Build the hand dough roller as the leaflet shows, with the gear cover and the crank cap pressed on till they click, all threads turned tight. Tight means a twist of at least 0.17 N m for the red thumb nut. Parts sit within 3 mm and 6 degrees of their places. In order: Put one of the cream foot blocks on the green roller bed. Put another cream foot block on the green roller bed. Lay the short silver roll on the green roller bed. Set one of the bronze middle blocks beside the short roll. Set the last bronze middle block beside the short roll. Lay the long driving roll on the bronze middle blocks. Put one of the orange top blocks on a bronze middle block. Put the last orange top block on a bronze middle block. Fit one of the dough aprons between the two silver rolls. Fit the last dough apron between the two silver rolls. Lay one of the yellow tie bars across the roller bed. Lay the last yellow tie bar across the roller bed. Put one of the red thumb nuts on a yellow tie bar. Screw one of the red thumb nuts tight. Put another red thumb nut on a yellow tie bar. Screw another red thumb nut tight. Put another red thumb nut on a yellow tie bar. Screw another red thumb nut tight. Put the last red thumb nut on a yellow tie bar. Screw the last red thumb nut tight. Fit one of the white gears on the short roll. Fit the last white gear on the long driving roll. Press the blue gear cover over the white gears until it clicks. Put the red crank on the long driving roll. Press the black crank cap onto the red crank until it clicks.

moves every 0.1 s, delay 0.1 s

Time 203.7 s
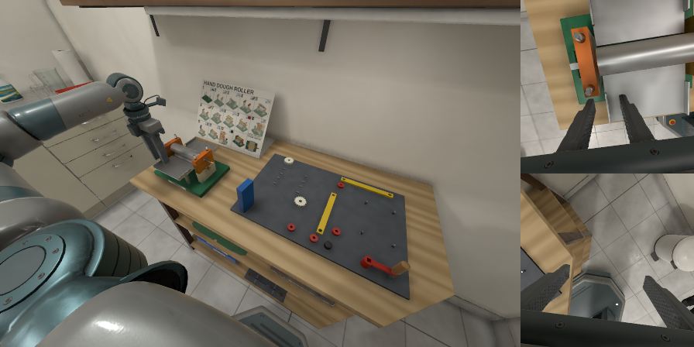C544 R633595251500600500529500404128e651557173 L397612382500600500587500451043e349555312 E529544

L531452490
L546463485
L561479480e519490529
Re501502502 L569491478e523489531
L573498477e525487533
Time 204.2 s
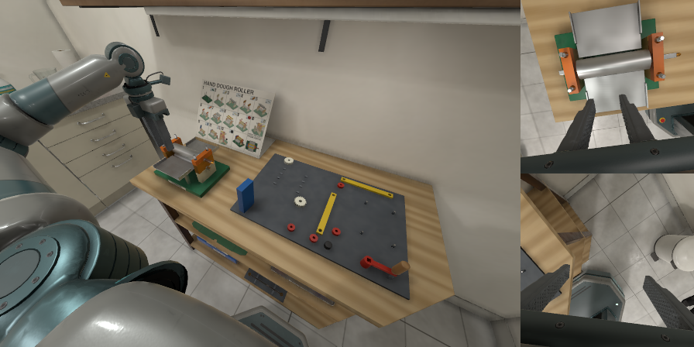C544 R633595251500600500529500404128e651557173 L411594377500600500587500451043e354553320 E529544

L574501476
L574502476500501500500
L575504476
L574507476499501499500e545486542
L575509477e549487542
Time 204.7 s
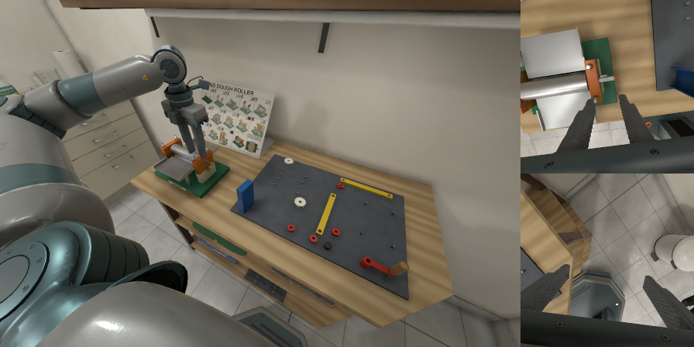C544 R633596251500600500529500404128e651558173 L443595368499600501587501450043e367548336 E529544

L574512477499501499500
L574514477
L573516477500501499500
L572517478
L572519478e570498531
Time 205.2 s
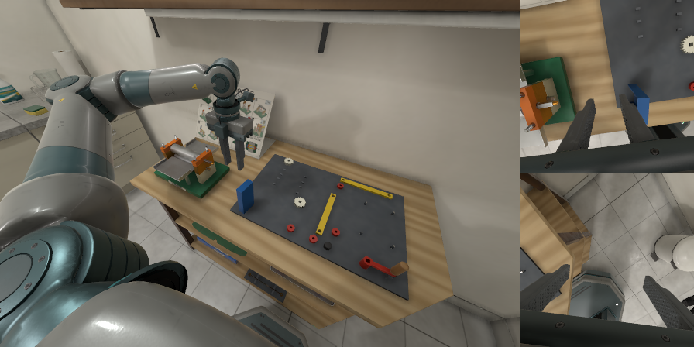C544 R633596250500600500529500404128e651558173 L475601358499600500586501449043e391544354 E529544

L572521479500501499500
L571522479
L571523479
L571523479
L570524479e577509508
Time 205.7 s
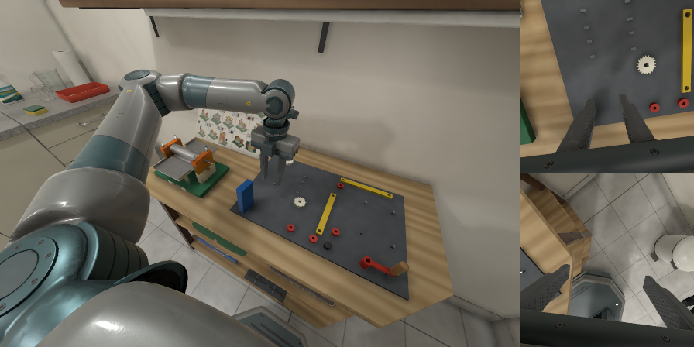C544 R633596250500600500529500404128e650558173 L506610349499600500586501448043e424545366 E529544

L570524480500501499500
L570524480
L569524481
L566523482
L554521485
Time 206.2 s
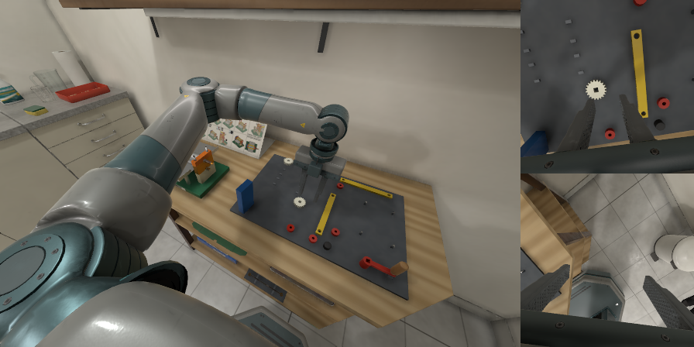C544 R633596250500600500529500404128e650558173 L537620340499600499585501448043e457549367 E529544

L539516489
L521510494
hold
hold
L499499500
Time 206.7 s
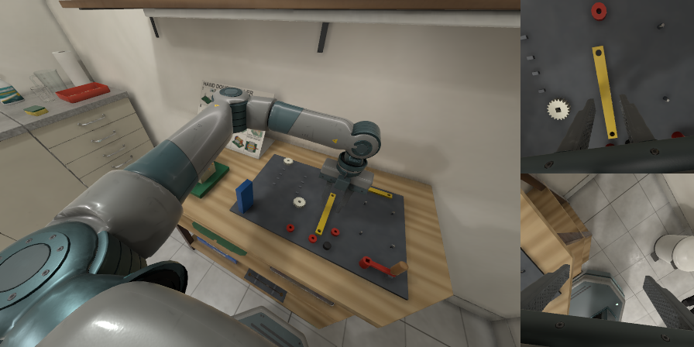C544 R633596250500600500529500404128e650558173 L553627335499600500585501448043e473554364 E529544

hold
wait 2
L498499500
L497499500
hold
hold
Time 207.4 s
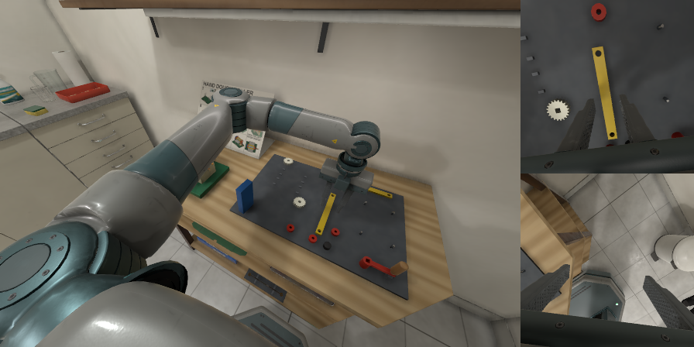C544 R633596250500600500529500404128e650558173 L553627335500600500585500448043e473554364 E529544

hold
L498505500
L497511500
L497517500
L497519500
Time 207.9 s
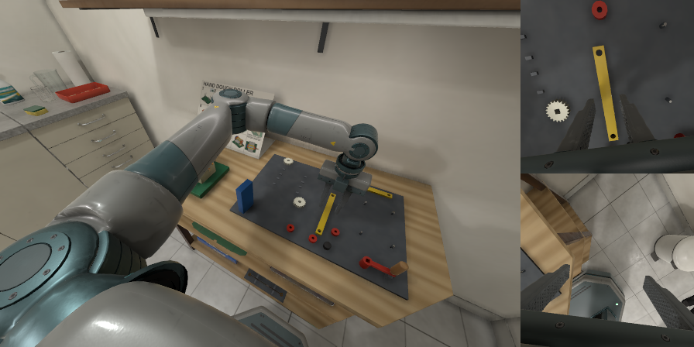C544 R633596250500600500529500404128e650558173 L552629335500600500585500448043e473555364 E529544

L498518500
L499514500
L499508500
hold
hold
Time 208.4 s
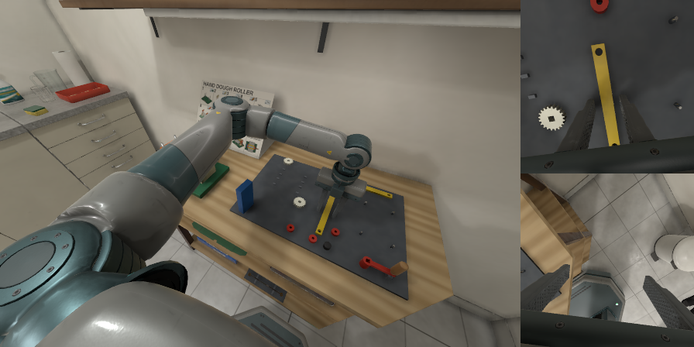C544 R633596250500600500529500404128e650558173 L552636335500600500585500448043e473560364 E529544

hold
L499500499500499499460
L499500499500499499460
L499499500500500500473
L498499500
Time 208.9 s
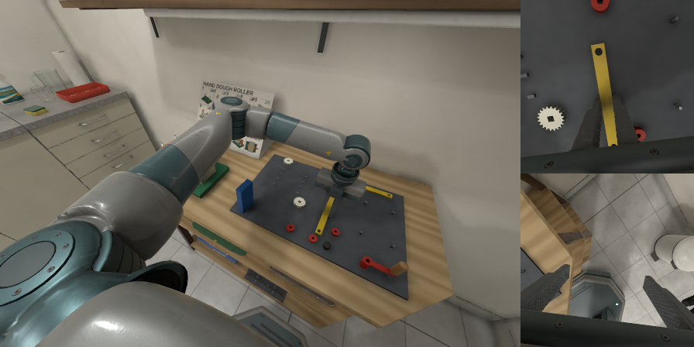C544 R633596250500600500529500404128e650558173 L552636335500600500586500448019e472560364 E529544

L499497500
L499488499
L497475500500501499500
Re501501502 L490458502500504499500e491473503
L480447506500508500500
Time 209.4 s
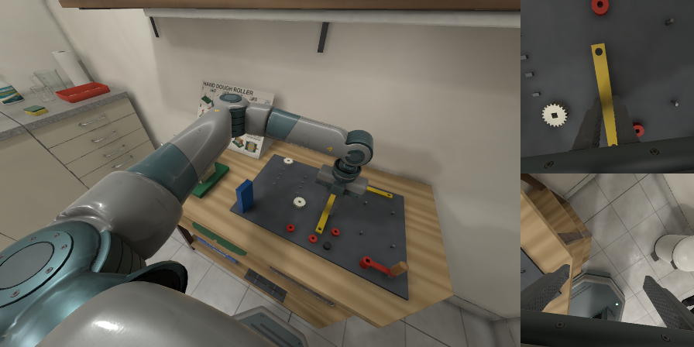C544 R633596250500600500529500404128e650558173 L552631335500600500585500447019e472558364 E529544

L463446511500513500500
L446454516500517500500
L434462520500520500500
L428468522499521501500
L427471523499523501500
